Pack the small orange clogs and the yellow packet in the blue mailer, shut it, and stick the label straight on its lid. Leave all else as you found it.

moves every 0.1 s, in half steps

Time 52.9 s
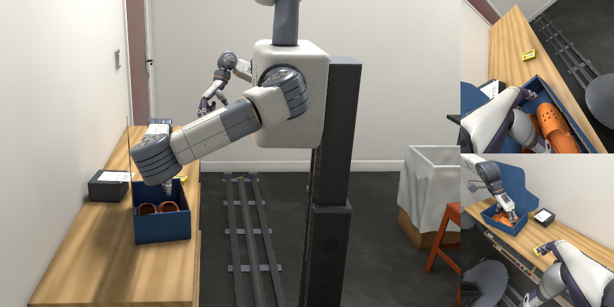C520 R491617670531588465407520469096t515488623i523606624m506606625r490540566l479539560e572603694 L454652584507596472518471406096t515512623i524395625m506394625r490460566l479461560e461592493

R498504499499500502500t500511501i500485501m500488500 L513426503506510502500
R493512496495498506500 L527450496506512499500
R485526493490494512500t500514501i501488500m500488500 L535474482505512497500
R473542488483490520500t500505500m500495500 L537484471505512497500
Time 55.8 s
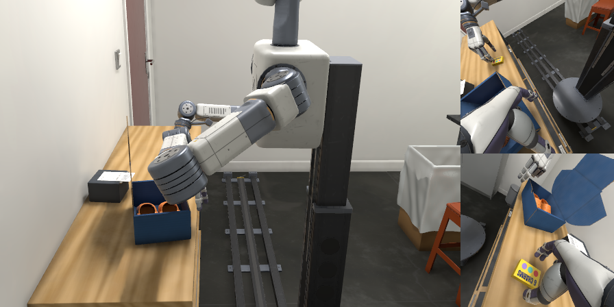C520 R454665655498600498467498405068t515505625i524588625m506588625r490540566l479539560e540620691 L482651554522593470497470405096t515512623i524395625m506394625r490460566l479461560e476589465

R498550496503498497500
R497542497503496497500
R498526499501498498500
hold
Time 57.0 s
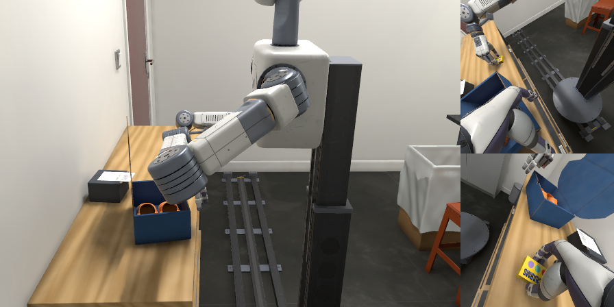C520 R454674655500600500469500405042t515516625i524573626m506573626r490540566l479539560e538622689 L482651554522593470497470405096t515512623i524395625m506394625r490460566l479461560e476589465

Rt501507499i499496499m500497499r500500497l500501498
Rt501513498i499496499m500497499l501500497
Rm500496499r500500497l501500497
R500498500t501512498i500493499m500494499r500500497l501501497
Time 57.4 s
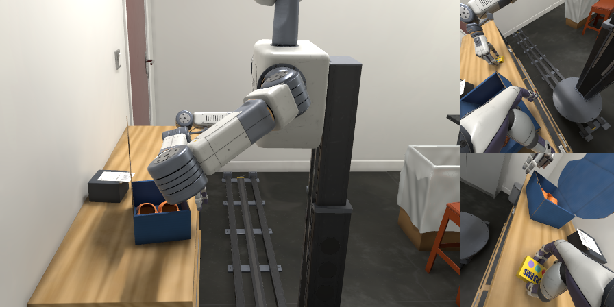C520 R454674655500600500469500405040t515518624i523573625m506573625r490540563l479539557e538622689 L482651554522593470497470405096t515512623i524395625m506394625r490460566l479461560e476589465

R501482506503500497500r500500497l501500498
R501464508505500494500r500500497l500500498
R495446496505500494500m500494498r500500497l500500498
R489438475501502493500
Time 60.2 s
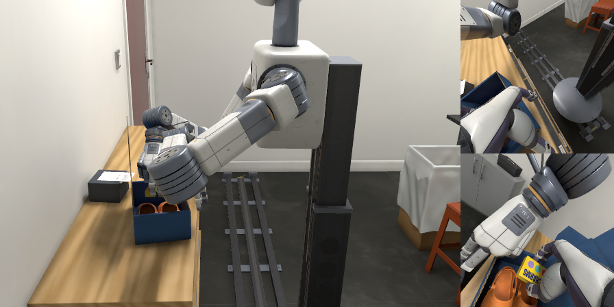C520 R450643562502600491496491400040t515517624i524572625m506572625r490543556l478541551e494634645 L482651554522593470497470405096t515512623i524395625m506394625r490460566l479461560e476589465

R504530493508498499500e486488514
R504546493510498500500e491492511
R501552496507498501500
R503550500
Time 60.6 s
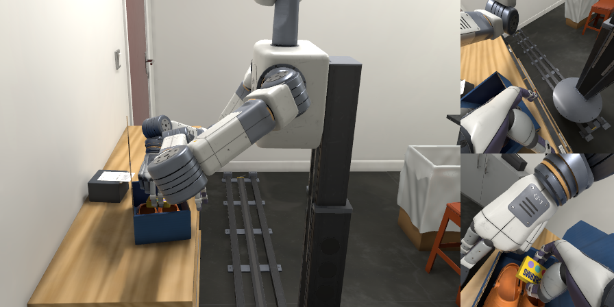C520 R450652561502600497498497400040t515517624i524572625m506572625r490543556l478541551e493633647 L482651554522593470497470405096t515512623i524395625m506394625r490460566l479461560e476589465

R502540501497500500500
R502534501492500501500
R500528503489500501500t500509499i500496499m500496499
R499516502t500503500i500499500m500499500
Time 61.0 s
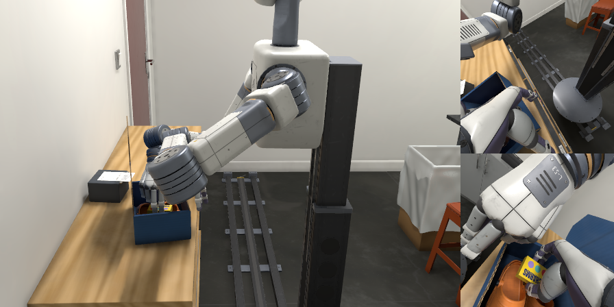C520 R451658561501600492498492400040t515517624i524572625m506573625r490543556l478541551e497635648 L482651554522593470497470405096t515512623i524395625m506394625r490460566l479461560e476589465

Rt500499500i500501500m500501500
Rt500497500i500503500m500503500
Rt500495500i500505500m500505500
Rt500494500i500508500m500508500r500498504l500499502
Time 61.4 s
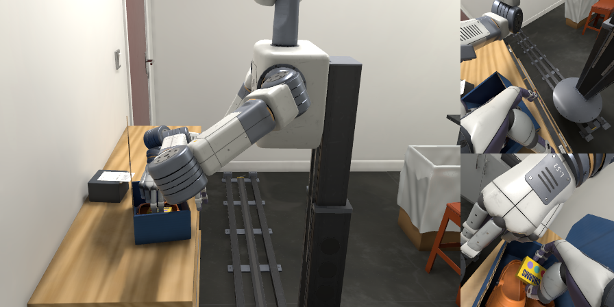C520 R450659561501600492498492400049t515513625i524577625m506577625r490543556l478541551e498635649 L482651554522593470497470405096t515512623i524395625m506394625r490460566l479461560e476589465

Rt500498500i500506500m500506500l500498505
Rm500503500r500498507l500499504
Rr500500504
Rt500501500r500500504l501500502
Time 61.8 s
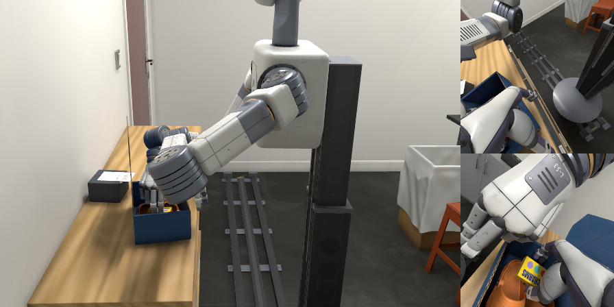C520 R450659561501600492498492400055t515512624i524581625m506581625r490541563l478540556e498635649 L482651554522593470497470405096t515512623i524395625m506394625r490460566l479461560e476589465

Rl500500502
Rr500500502l500500502
Rr500500502l500500502
hold
R500490500r500499501
R499470504500498500500l501499501
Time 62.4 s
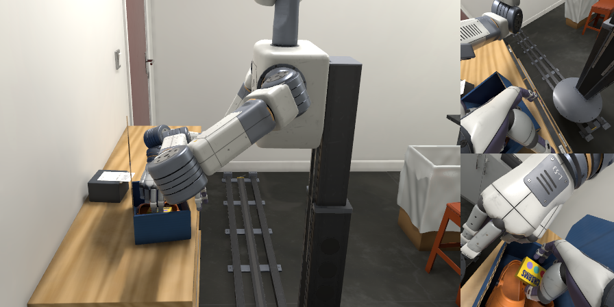C520 R450657561501600492498492400054t515512624i524581625m506581625r490540566l478540559e497635649 L482651554522593470497470405096t515512623i524395625m506394625r490460566l479461560e476589465

R499452507500496503500
R500444510498494506500
R494448523495494512500
R484460541492492519500
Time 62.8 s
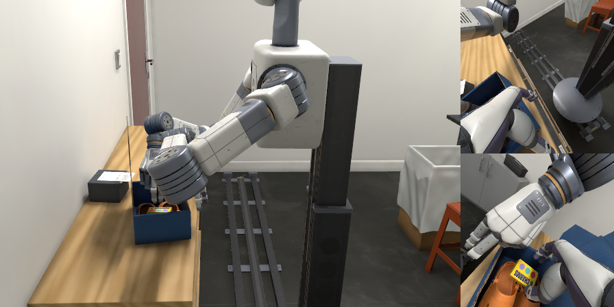C520 R449647564496599489503490401054t515512624i524581625m506581625r490540566l479539560e494632651 L482651554522593470497470405096t515512623i524395625m506394625r490460566l479461560e476589465

R476468560490492528500t500505500i500495500m500495500 L500500500
R473472574484490531500 L500500497501498498500
R474468582480492527500t500501500i500499500m500499500e541490573 L499498489503494497500
R477460587475492521500t500506500i499498500m500498500r500500499l500500499e547488572 L500498482502490494500
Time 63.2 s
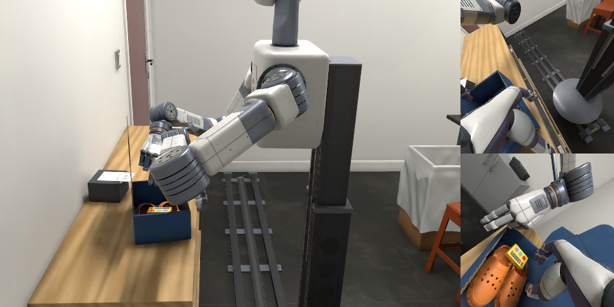C520 R443640579477595477512479403047t515516625i524578625m506578625r490540566l479539560e500630665 L482651553524593472499471404096t515512623i524395625m506394625r490460566l479461560e478589463

R481456586471496510500t500499500i499500500m500499500r500501500l500501500 L501498480504488493500
R482456581467500499500t500504500i500497500m500497500r500500499 L501500483504490493500
R482458568466504490500t500499500i500499500m500499500r500500501l500500501 L500500487504492495500
R485460550466508485500 L500500490503494497500
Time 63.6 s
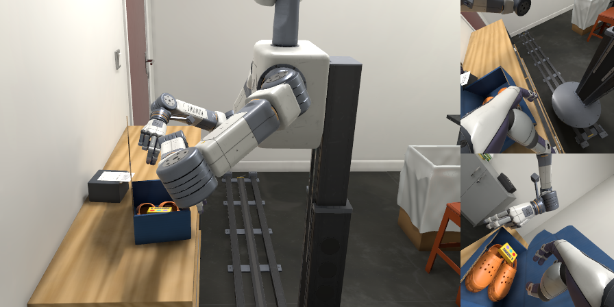C520 R440631593478587456511458410043t515518625i523576625m506575625r490540566l479539560e508627676 L482650550529593476504474404096t515512623i524395625m506394625r490460566l479461560e482588459

R485464537468510482500t500499500m500501500 L502500491501494498500
R485472534471512479500 L502500491501496498500
R482476534472512477500r500500499 L501500493501496498500
R479480535472514477500 L502498494501496498500
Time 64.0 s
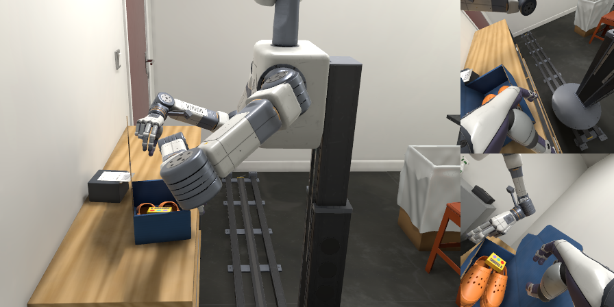C520 R437625600486579440496439421044t515517625i523576625m506576625r490540566l479539560e512628677 L483650548531592478507474404096t515512623i524395625m506394625r490460566l479461560e484587457

R476482535472514477500 L502498494501496498500
R478484533472512477500
R477484531472512477500 L500500497501498498500
R474484525472512477500
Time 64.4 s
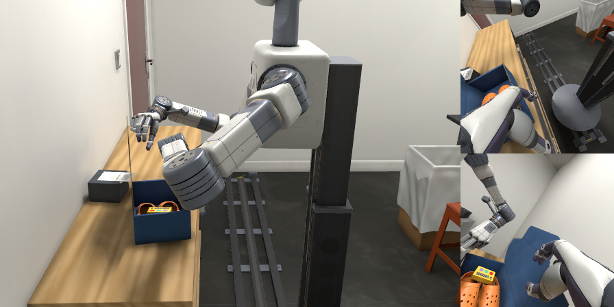C520 R433621606492568427479427435044t515517625i523576625m506576625r490540566l479539560e514630676 L483650548532592479509475404096t515512623i524395625m506394625r490460566l479461560e485587455

R472484518472512477500
R470484511472512477500
R471484507471512479500
R469486506471512479500
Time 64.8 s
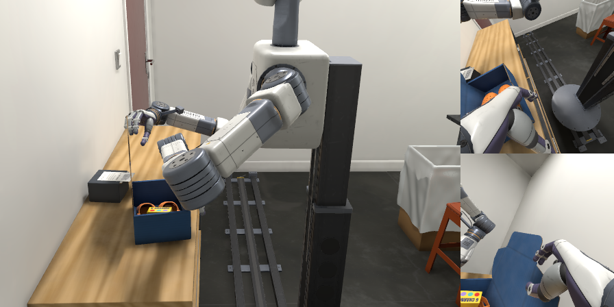C520 R427617608495552415462420453044t515517625i523576625m506576625r490540566l479539560e513632671 L483650548533592479509475404096t515512623i524395625m506394625r490460566l479461560e485587455

R469488503472510477500
R467488499474510475500
R468490497474510478500
R473494495477508481500
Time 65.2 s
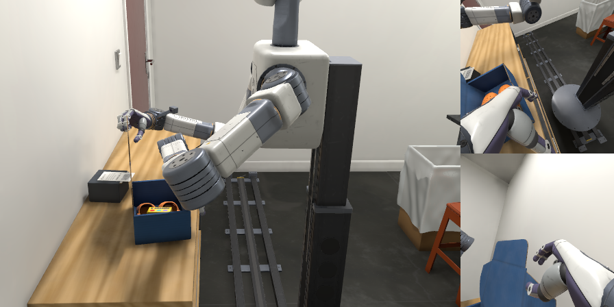C520 R420614608496536407446421471044t515517625i523576625m506576625r490540566l479539560e512634666 L483650548533592479509475404096t515512623i524395625m506394625r490460566l479461560e485587455

R483496496483504486500
R491498498
hold
hold
hold
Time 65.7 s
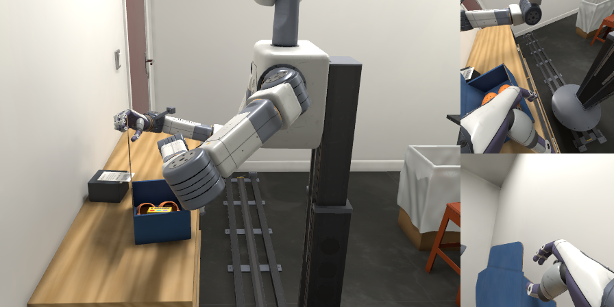C520 R419613607497531405442422476044t515517625i523576625m506576625r490540566l479539560e511635664 L483650548533592479509475404096t515512623i524395625m506394625r490460566l479461560e485587455

R504496483494496498500
R508492462487492497500
R511488446483486496500
R509486442483484499500
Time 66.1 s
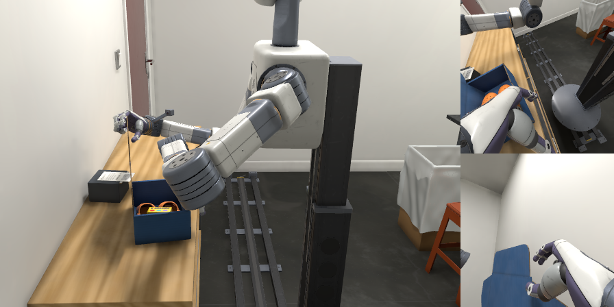C520 R420611600504523403442421479044t515517625i523576625m506576625r490540566l479539560e510637659 L483650548533592479509475404096t515512623i524395625m506394625r490460566l479461560e485587455

R507488448489484504500
R503490459497486513500
R504494470504490524500
R507498479507492532500
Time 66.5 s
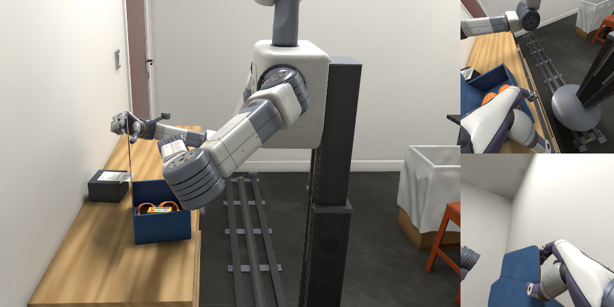C520 R422609592510522403454415476044t515517625i523576625m506576625r490540566l479539560e505637653 L483650548533592479509475404096t515512623i524395625m506394625r490460566l479461560e485587455

R514502486505494538500
R521502494502496538500
R526502500497498539500
R526500506494500539500i501500500
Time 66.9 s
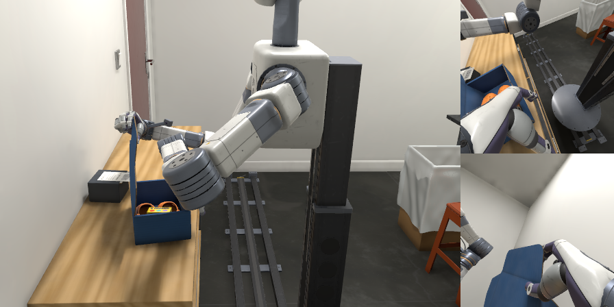C520 R426610591506525403479406475044t516517625i523576625m506576625r490540566l479539560e503637650 L483650548533592479509475404096t515512623i524395625m506394625r490460566l479461560e485587455

R524500509494500539500
R522500508497500539500t498501500e504502498
R522502508498500540500t496501499
R523504506498498540500
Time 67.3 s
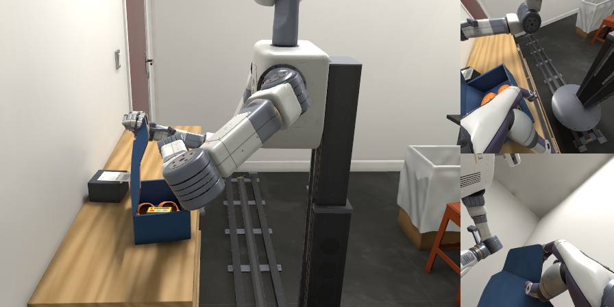C520 R430610592499523403504403477044t519517624i523576625m506576625r490540566l479539560e505638649 L483650548533592479509475404096t515512623i524395625m506394625r490460566l479461560e485587455

R523504506498496540500t494501499
R525506505498496540500t492501500
R525506505498496543500t491501500
R523508504498498543500t490500500
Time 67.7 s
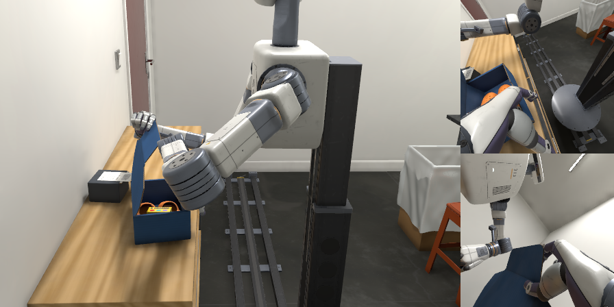C520 R435611593496520402531407480043t519519624i523576625m506576625r490540566l479539560e504638648 L483650548533592479509475404096t515512623i524395625m506394625r490460566l479461560e485587455

R519506503500498541500t490500499
R516506503500498541500t489499499e493492518
R512506502502498541500e490488531
R509510502504500542500t490498499e491490526
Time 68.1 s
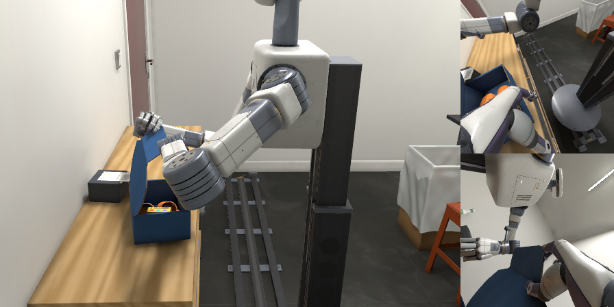C520 R438613594492519402555419480042t517519624i523576625m506576625r490540566l479539560e503637651 L483650548533592479509475404096t515512623i524395625m506394625r490460566l479461560e485587455

R509512502504500542500t490498499i502500500e494494513
R509512502502502541500
R509510502502502541500t490497500
R507508501504504542500t490496500
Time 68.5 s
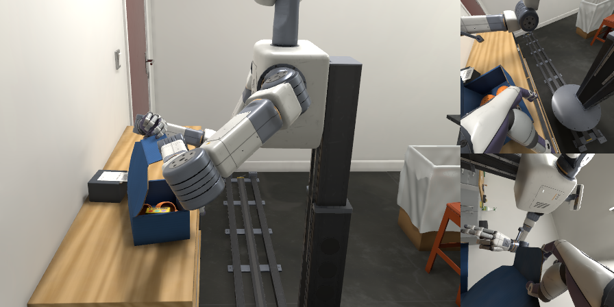C520 R440615594485518403575438477042t515519624i523575625m506576625r490540566l479539560e503636652 L483650548533592479509475404096t515512623i524395625m506394625r490460566l479461560e485587455

R504508501507502542500i502502501e498494522
R500508500509504539500e496488536
R497508500512502539500t493496499e494486532 L500500500
R494506498513502537500i502502500e493490518
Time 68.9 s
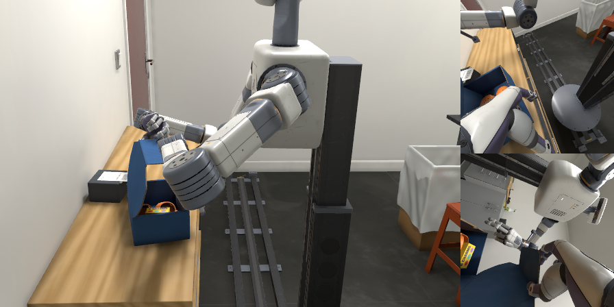C520 R440616594478519404588462472042t513518624i524575626m506576625r490540566l479539560e503635657 L483650548533592479509475404096t515512623i524395625m506394625r490460566l479461560e485587455

R488508495511504540500
R484508494507504539500t494496500i502503500
R481508495505504538500t495496500
R483504496503504531500
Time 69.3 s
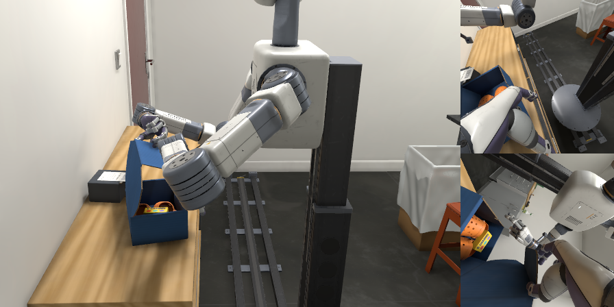C520 R436618593471517406594486469043t514518624i524576626m506576625r490540566l479539560e501634658 L483650548533592479509475404096t515512623i524395625m506394625r490460566l479461560e486587455

R491500498498502512500i502502500
R504496501495500488500
R512494505492498472500
R515492504490496465500t495496500
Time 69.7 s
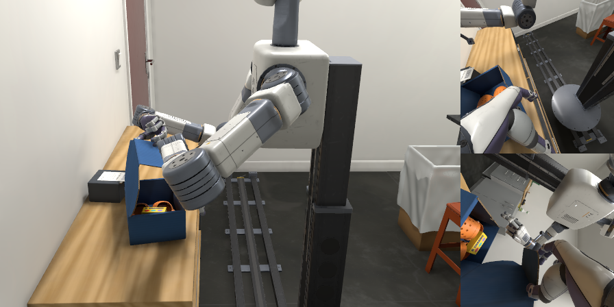C520 R437617594473515405592475470046t512515624i525577625m506576625r490540566l479539560e501634657 L483650548533592479509475404096t515512623i524395625m506394625r490460566l479461560e486587455

R512492505488496464500t497498501
R510494503488496464500t501500500i500499500m500499500
R503492500488500464500t503508499i499496499m500497499l500500499
R497492497487502466500t504515498i498493499m500494499r500500497l501500497
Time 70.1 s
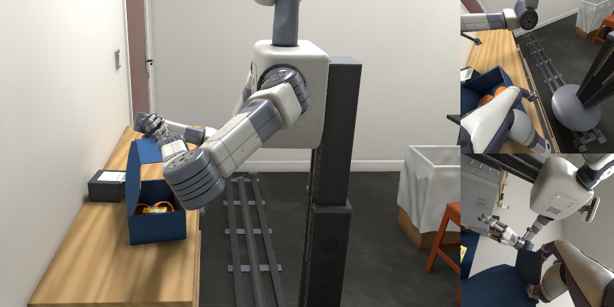C520 R438615594478513403583450475042t513518624i524575625m506574625r490540566l479539560e503636655 L483650548533592479509475404096t515512623i524395625m506394625r490460566l479461560e486587455

R490492497485504464500t503517497i499492499m500493498
R485492496485506464500t502510499i499495500m500497500r500500497l501500497
R483488499485506464500t501503500i500496500m500497500r500500497l501500497
R483488504485504464500t500498501r500500497
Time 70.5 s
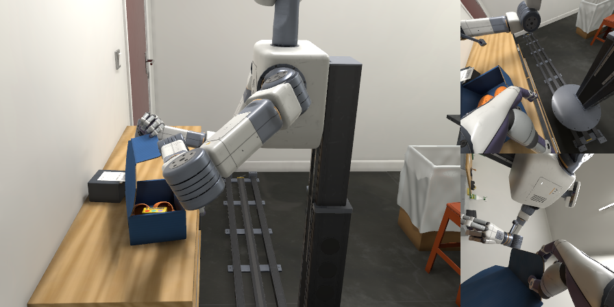C520 R435613593478508403567429479025t516529623i523571625m506569624r491540561l480539556e505637652 L483650548533592479509475404096t515512623i524395625m506394625r490460566l479461560e486587455

R484486507482502465500i500497500r500500497l500500498
R482488509484500466500r499501499l500501499e504502495
R483488514484498469500t500491501i501506500m500507501r499500505l500500504
R484490523485498472500t500490501i501509500m500508501r500501505
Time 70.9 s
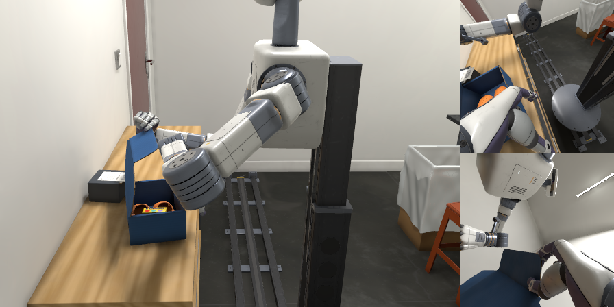C520 R432610596480502402548413488033t515523624i524572625m506572625r490540563l479539557e506638650 L483650548533592479509475404096t515512623i524395625m506394625r490460566l479461560e486587455

R486494533488502480500m500507501e506504492
R489498538493506489500i500502500r500500502l500500502e507504498
R494500526
R498500512
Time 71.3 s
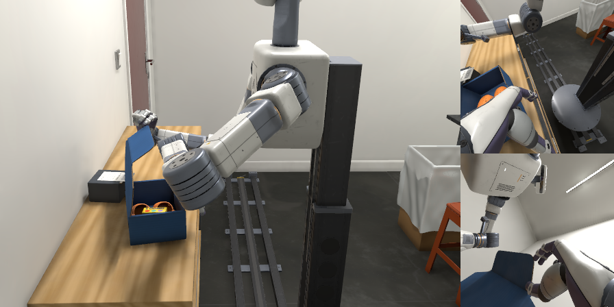C520 R430609602477499403542410491044t515518624i524577625m506576625r490540566l479539559e507638650 L483650548533592479509475404096t515512623i524395625m506394625r490460566l479461560e486587455

hold
hold
R504492501501492496500t500504500i500495500m500496500 L497498497500502503500t500495501i500506501m500506500
R510486500500484490500t500506499i500498500m500497499 L492494494t500488501i500512501m500512500
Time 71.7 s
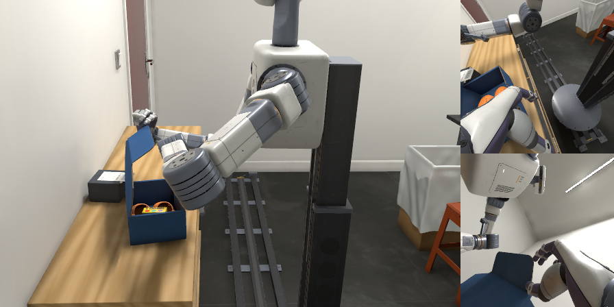C520 R431608602480500402540409492039t515520624i524574625m506574625r490540566l479539560e507638650 L483650547531593479508475403095t515509624i524400626m506397625r490460566l479461560e486587455

R513480500501476486500t500513498i499495500m500494499r500501498l500500498 L489492491500504503500t500487501m500512500
R514480499504474483500t501520495i499492498m500491497r500500497l501500497 L488492490502504504500t500487500i500506498m500512500
R516478500507470482500t500497501i501500500m500501501r500500501l500500501 L486492489502506504500t500488500i500507499m500512500
R516476500507468479500i501502500m500503501l500500502 L487490487502506504500t500487500i500511500m500512500
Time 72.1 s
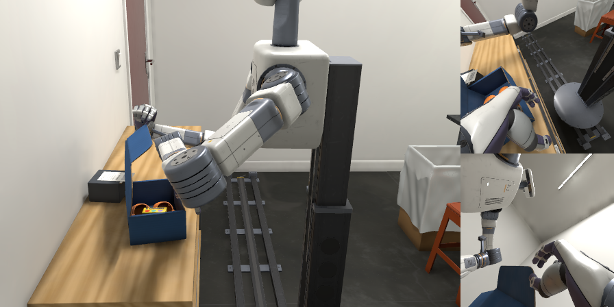C520 R435604602500504400530405496025t516530623i524570625m506570624r490540565l479539559e503636653 L480648545528594479506477403065t515492624i524412625m506414625r490460566l479461560e486585454

R514476501508468478500r500500502 L487490487501506506500t500487500i500513500m500512500
R513478500511468478500 L486490489501504506500t500489500i500512500m500512500
R513480497512470479500 L486488489501506506500t500501500i500501500m500501500
R511480499514470477500 L485488487501506506500t501496499i500502499m500503499r500500499l500500499
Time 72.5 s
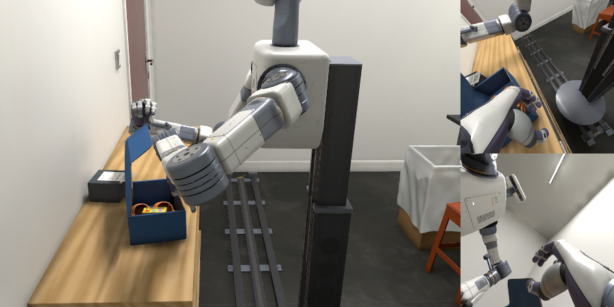C520 R438600602523510403516402494035t515522624i524572625m506572625r490540566l479539560e499633656 L477646543524595479503477403046t515483624i524422626m506423625r490460566l479461560e487583452

R511482499515472476500i500500501 L485490487502506507500t500497500i500505500m500503500r499500500l500499500
R510482498516472477500e479480522 L486490489503504505500t500496500i500505500l500500501
R508484496516474477500 L488490490502504504500t500501500i500501500m500500501r500500501l500500501
R507484495519474477500 L487490487501506506500t500495499i500502499m500503499r501500500l500500499
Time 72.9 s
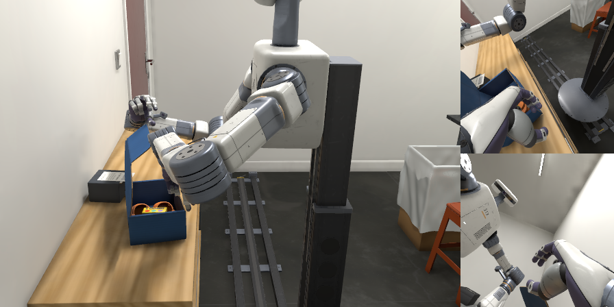C520 R441597601543515411502401484036t515521624i524572626m506572625r490540566l479539560e494630660 L474644540520596479501479402039t515480624i524426625m506427625r490460566l478461560e489581451

R505488494520476475500 L487490487501506506500t500501500i500500501m500501500l501500500
R505486494520476475500 L486488489501506506500t500495500i500503500m500503499r500500499l501500499
R505488491522476477500 L486488489501506506500t501491499i499505500m500505499r499500497l500500498
R505488491523478478500 L486490489501506506500t500500501i500501499m500499500r499500501l500500501
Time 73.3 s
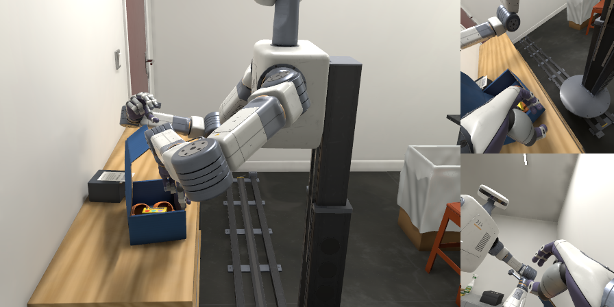C520 R443594600561519423490406468036t515521624i524572626m506572625r490540566l479539560e490626662 L471642538514597479497479402027t516473624i523431625m506431624r490460564l479461558e490579449

R503488490523480478500 L489490488502504504500i500498500l500500501
R500490490525482476500 L489490488502504504500t499505501m500497501r500500502
R497492487525482476500 L489490488502504507500
R496494486526484475500 L487490487502506507500
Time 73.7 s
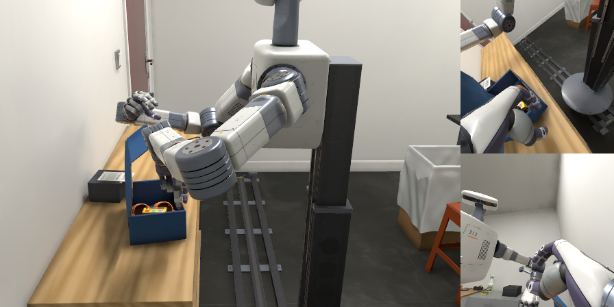C520 R443593599573520435480415451036t515521624i524572626m506572625r490540566l479539560e486622664 L469640536510597480495480402035t515478625i524428625m506428625r490460566l479461560e492578448

R493494486526486475500 L487490487501504506500
R493496486529488475500 L487490487499504504500
R492498485529490475500e481476513 L489490488501504506500
R490500484529492475500 L489492488502504504500
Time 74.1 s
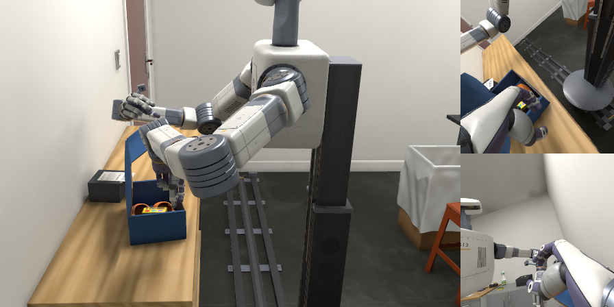C520 R442592596582518446471431433036t515521624i524572626m506572625r490540566l479539560e482618665 L466638533506598480493481402035t515478625i524428625m506428625r490460566l479461560e493576447

R487500484529494475500 L490492487502504504500
R487500484530494476500 L489492485499504504500
R486502483530496476500 L489490485501504506500
R485504480532498477500 L489490488501504506500
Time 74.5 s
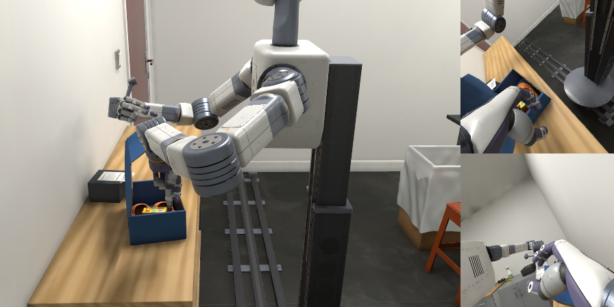C520 R439592593587514452463453420036t515521624i524572626m506572625r490540566l479539560e479614667 L464636530502598481490481402035t515478625i524428625m506428625r490460566l479461560e495575445

R487504481532498477500 L489490488501504506500
R487504481532498477500 L489490488501504506500
R487506481532498477500 L489490488501504506500
R485506480533500478500 L489488491501506506500
